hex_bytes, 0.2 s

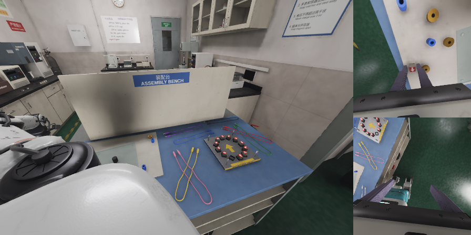R 311 51 -65, 0 100 0, 59 0 -81, 128. L -618 541 375, 4 98 -21, 98 0 19, 33. Base. Head 54 32. Camera 576, 0 53 85, 100 0 0

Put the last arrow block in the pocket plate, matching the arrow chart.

8008008008008008000007FB7FF801800800800FFE800800800800800
